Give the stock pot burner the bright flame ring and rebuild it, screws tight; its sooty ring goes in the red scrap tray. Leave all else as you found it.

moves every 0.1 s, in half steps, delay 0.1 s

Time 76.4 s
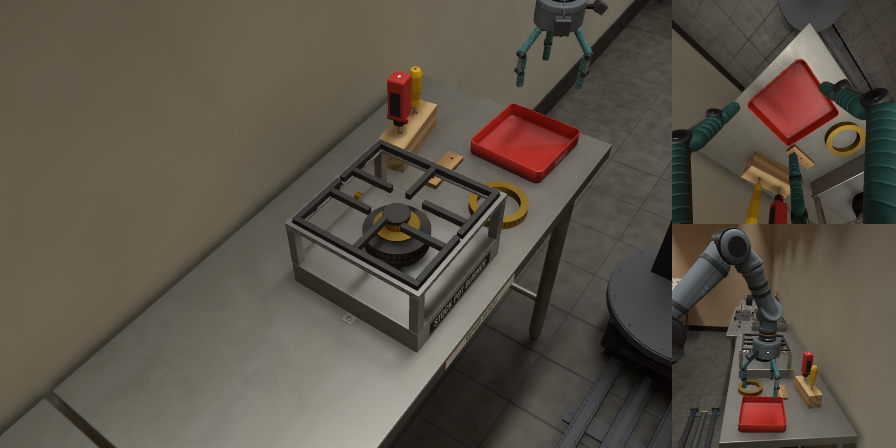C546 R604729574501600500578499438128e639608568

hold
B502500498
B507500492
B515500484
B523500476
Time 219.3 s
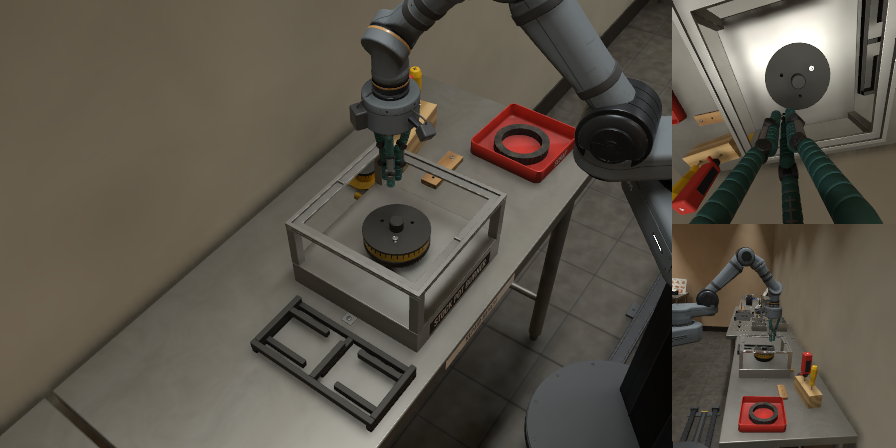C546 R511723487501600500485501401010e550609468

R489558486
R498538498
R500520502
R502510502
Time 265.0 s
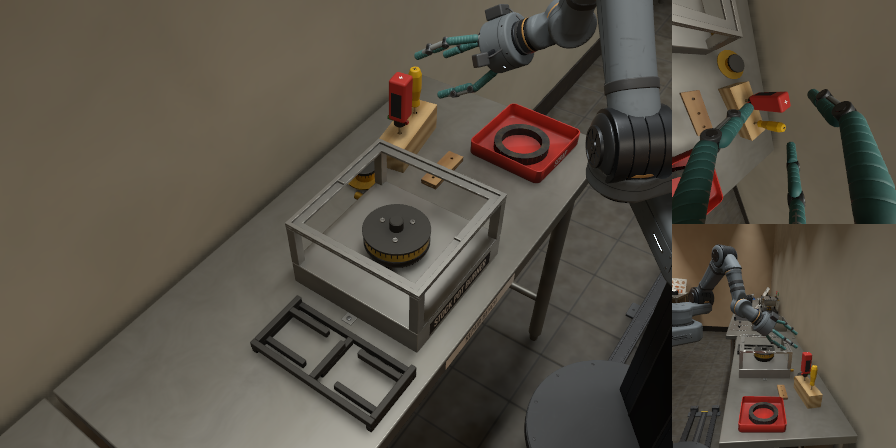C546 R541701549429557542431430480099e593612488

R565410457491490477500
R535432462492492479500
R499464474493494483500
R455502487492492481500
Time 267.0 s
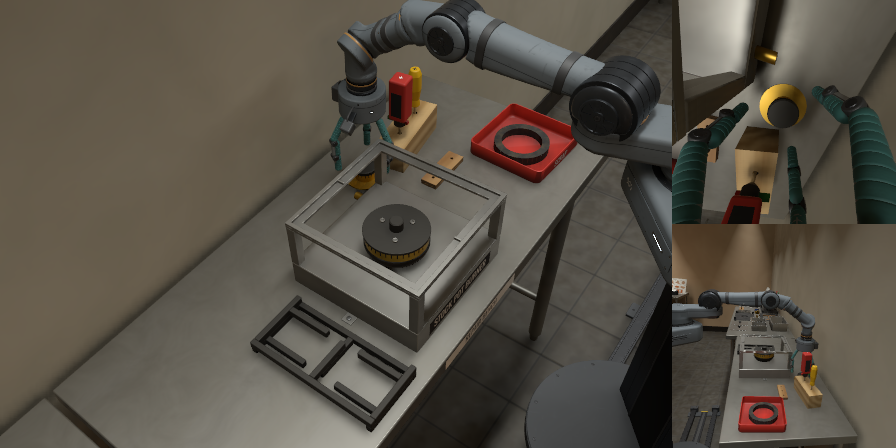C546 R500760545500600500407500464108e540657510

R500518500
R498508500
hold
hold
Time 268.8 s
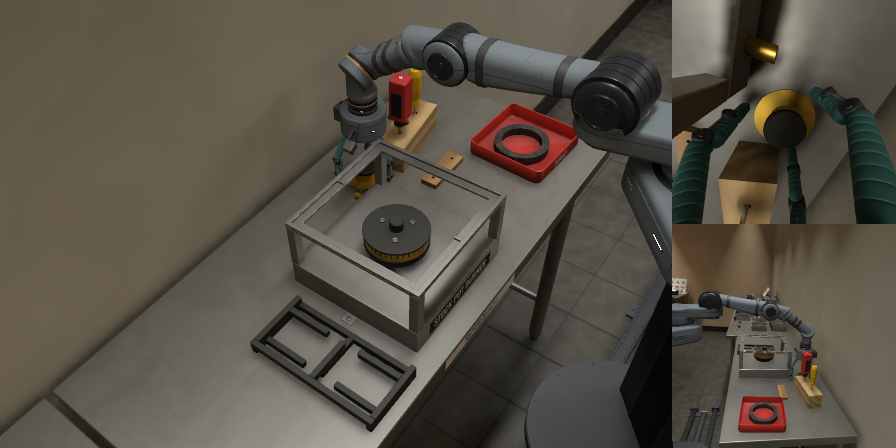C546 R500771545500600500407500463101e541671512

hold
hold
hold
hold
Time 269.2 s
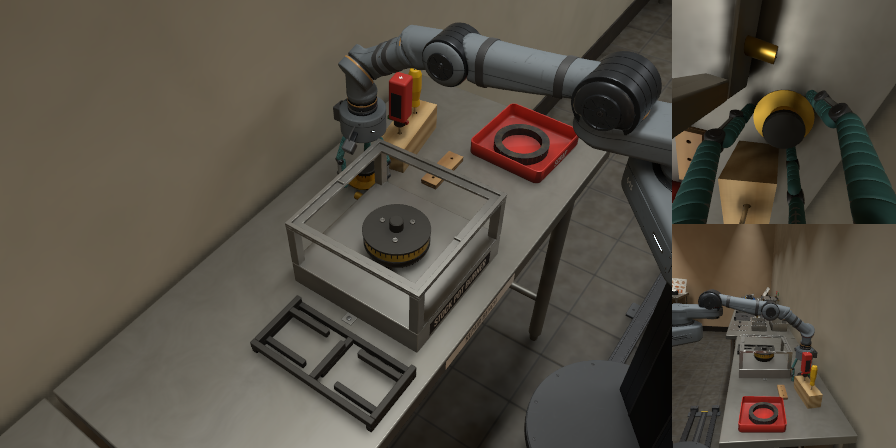C546 R500771545500600500407500463089e541671512

R500482500
R500456500
R498418500
R502390500
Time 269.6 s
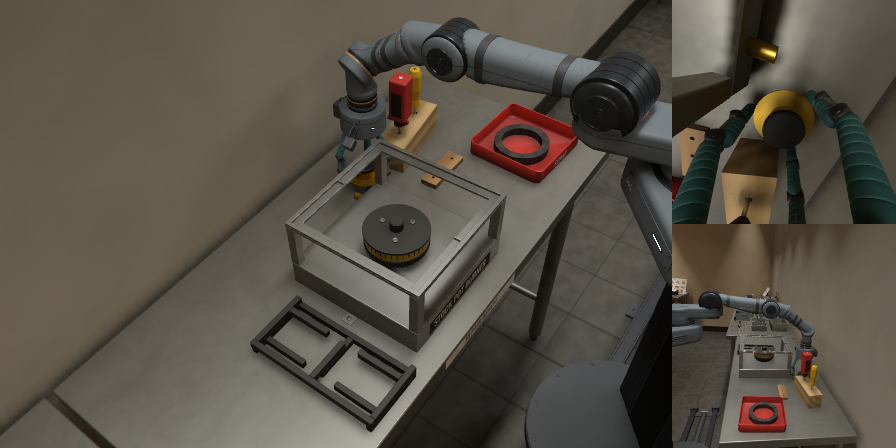C546 R500767545500600500407500463089e541667511

R504372497
R504370491
R505374473
R511382451
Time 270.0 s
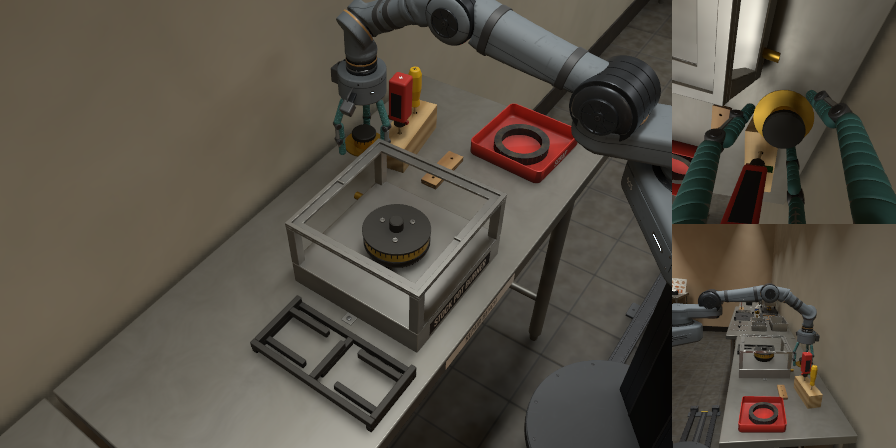C546 R500743544500600500407500463089e542646509

R519408419
R524434393
R526466376
R526488373
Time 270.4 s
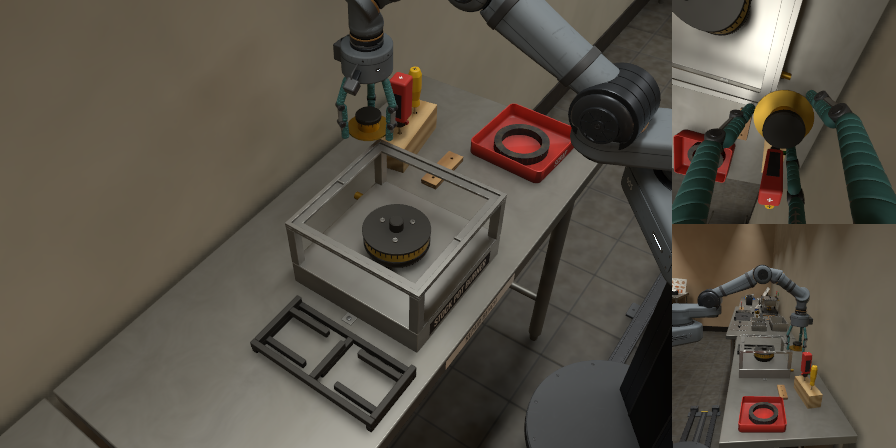C546 R504723529499600500407499463089e546625495

R528502372e512458406
R528506374
R530510372
R528514376
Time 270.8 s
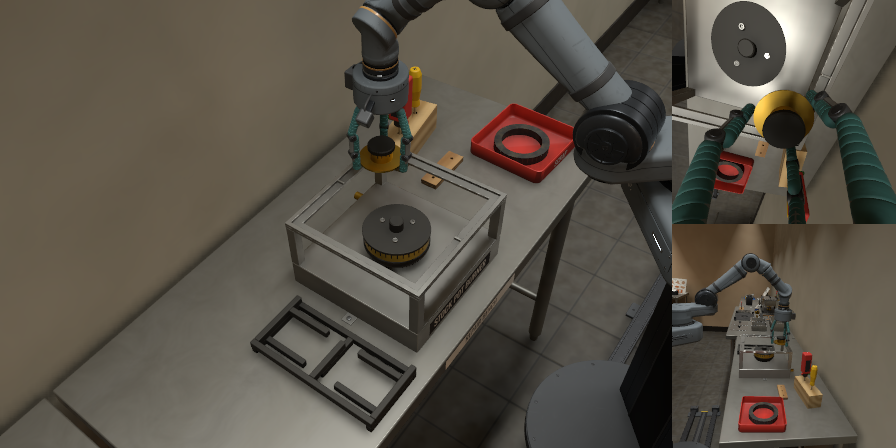C546 R509723502500600500407500463089e549614475

R524524395
R519532419
R511530453
R505524483
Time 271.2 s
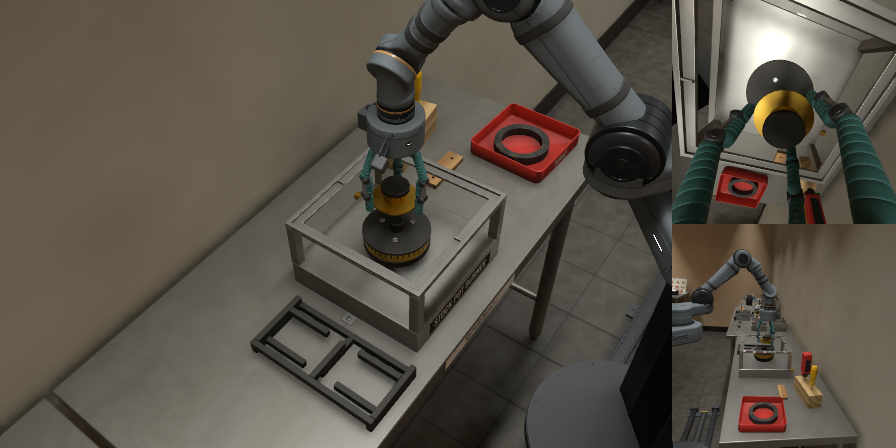C546 R514728479500600501407500463089e550611461

R500516500
R500508502
R500502500
hold
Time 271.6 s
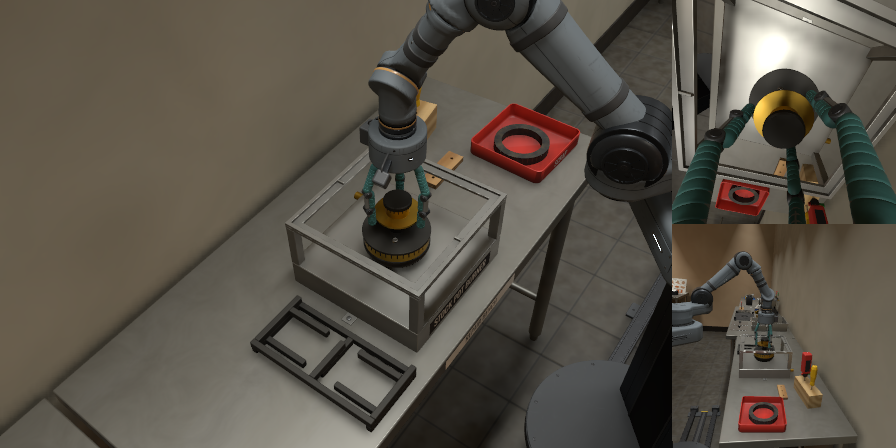C546 R515733477500600500407500463089e548613460

hold
hold
hold
R500502498
R498508498502502502500
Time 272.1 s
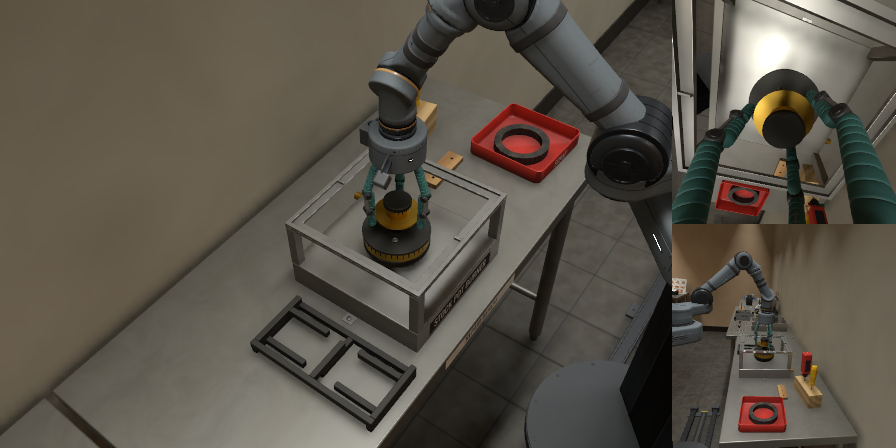C546 R515733477500600500407500463089e548613460

R496514499
R498514498
R500518500
R500522500
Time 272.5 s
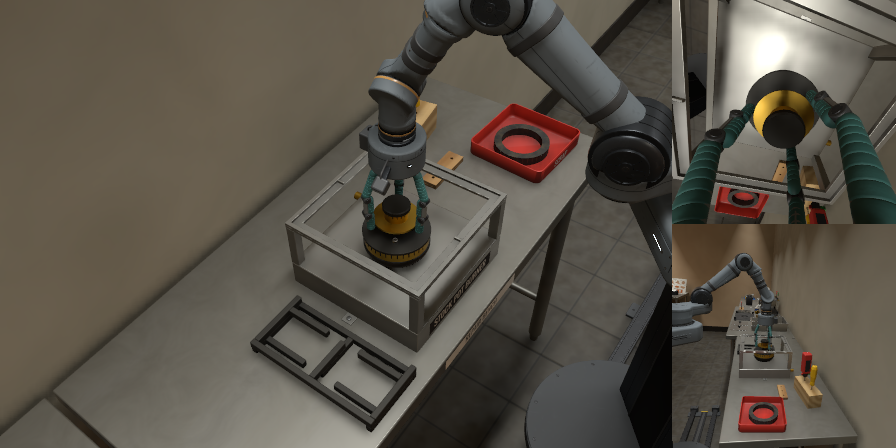C546 R514736477500600501407500464089e547615460

R500522500
R500520500
R500510500
hold
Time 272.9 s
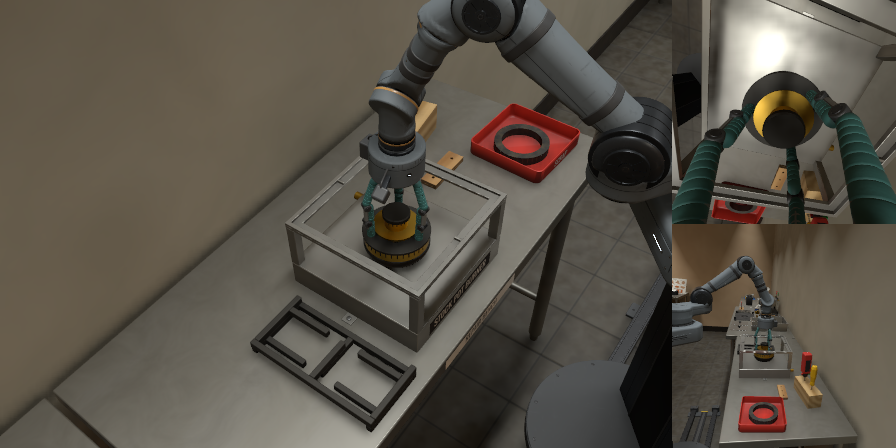C546 R514741477500600501407500464089e544618461

hold
R500502500500500500515
hold
hold
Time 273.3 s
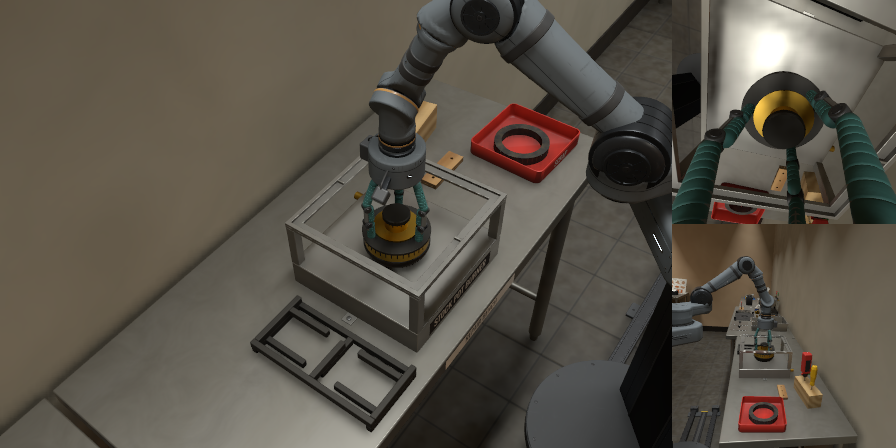C546 R514741477500600501407500464089e544619461

hold
hold
hold
R500486500
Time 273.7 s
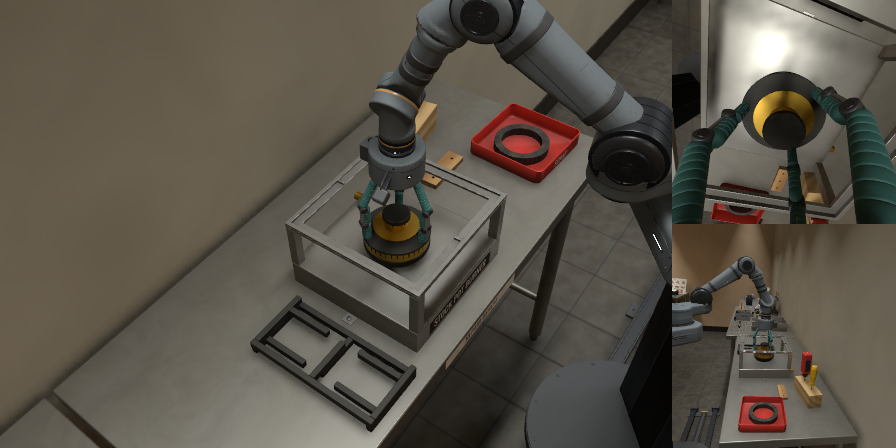C546 R514742477500600501407500464104e544619461

R500460500
R499438494500500500460
R493426483500500500460
R475434456500500500460
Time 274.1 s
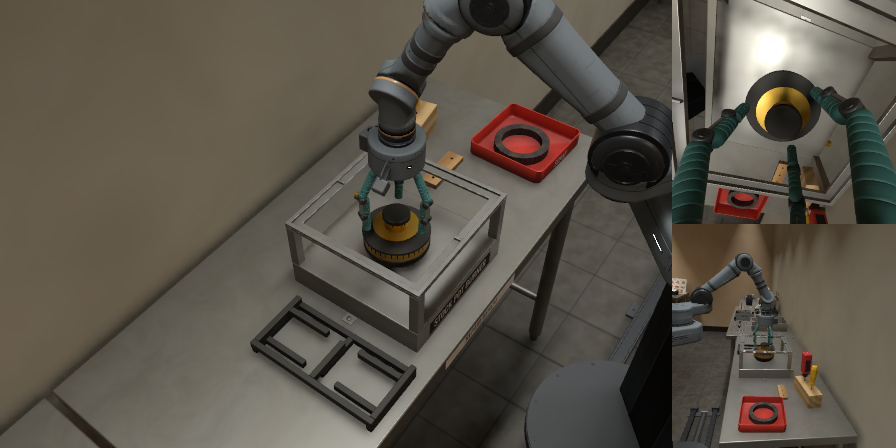C546 R514734476499600501407500464104e548614460

R449450420500500500460
R433470391500498498460
R430486381500498498466
R428494382
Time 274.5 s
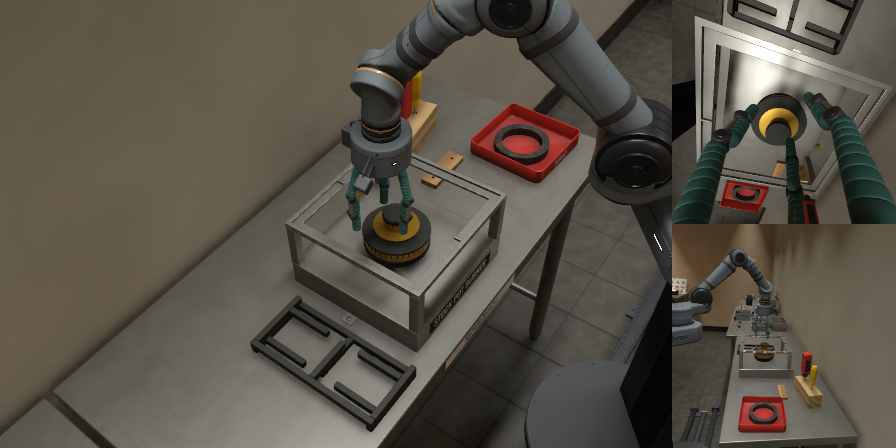C546 R505723462500600501407500463075e548611448

R428498382
R428512384498500502500
R431536387496500503500
R440566404
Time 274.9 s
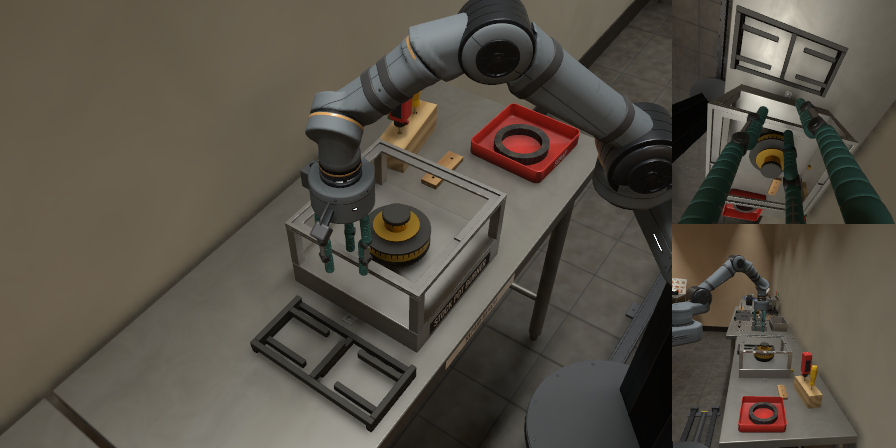C546 R489723437500600501407501463050e540619434

R453596428
R469614455
R484616479
R493596495
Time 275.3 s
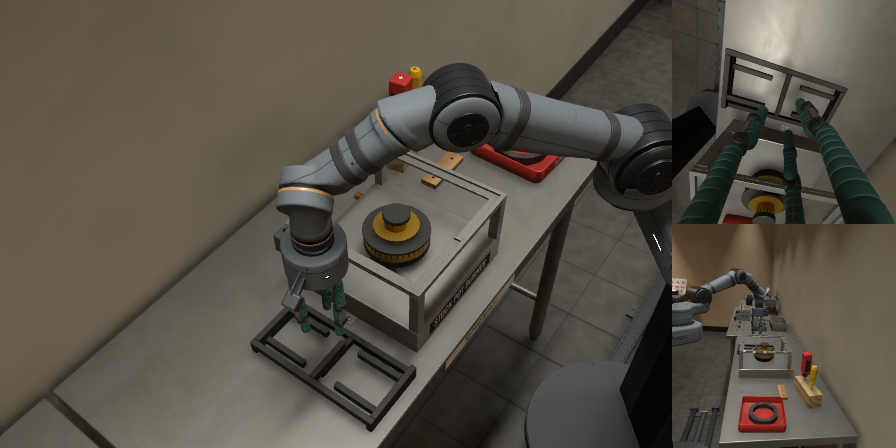C546 R479741420501600501407501463050e530638425

R496564503
R499536504
R498518502
R500508500
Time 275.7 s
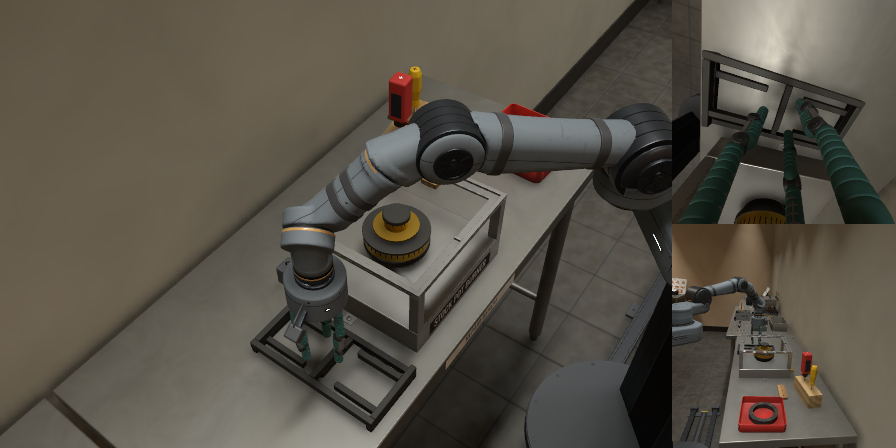C546 R479756419500600500407500463050e527648424

hold
R500500502
hold
hold
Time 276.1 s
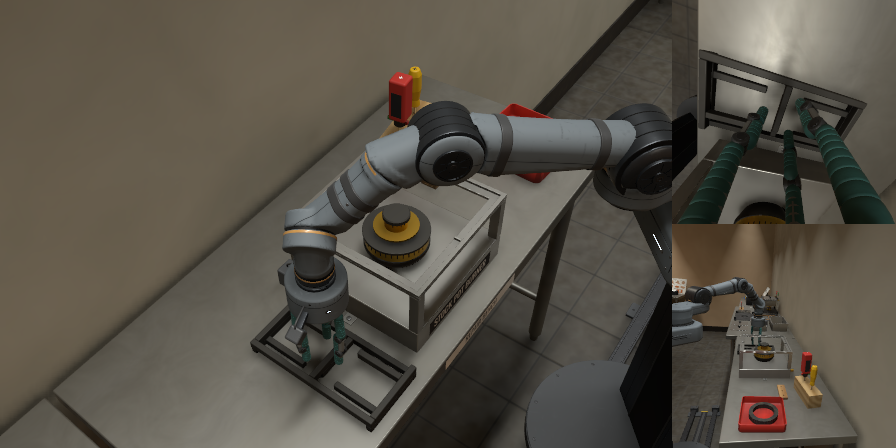C546 R479757419499600500407500463050e527649424

hold
R500518500
R498536500500500498500
R498542500
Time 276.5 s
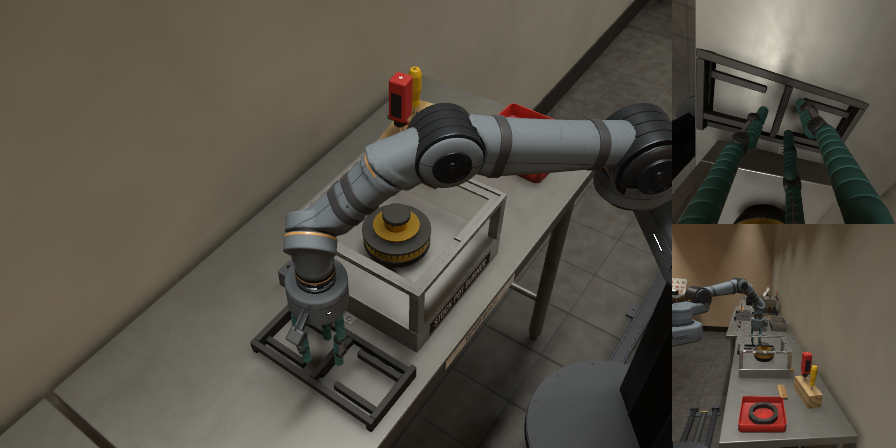C546 R479760419500600500407500463050e526650424

R498538502
R500524500
hold
hold
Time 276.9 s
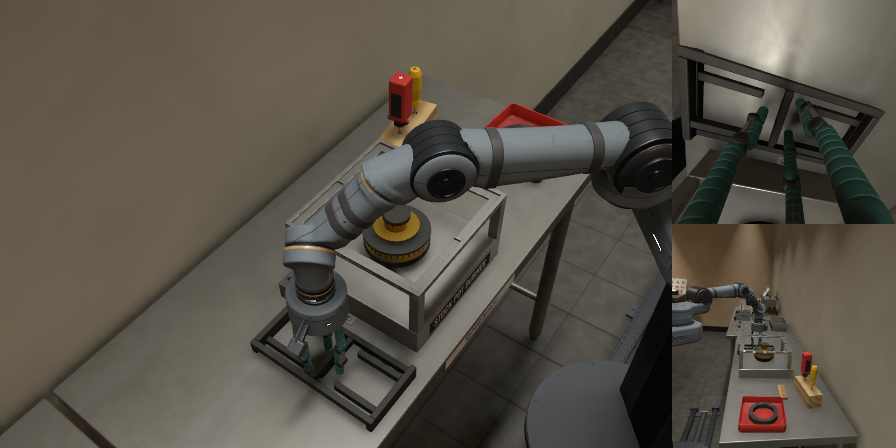C546 R478766419500600500407500463050e525657425

R500500500500500500460
R500500500500500500460
R500500500500500500460
R500500500500500500465
hold
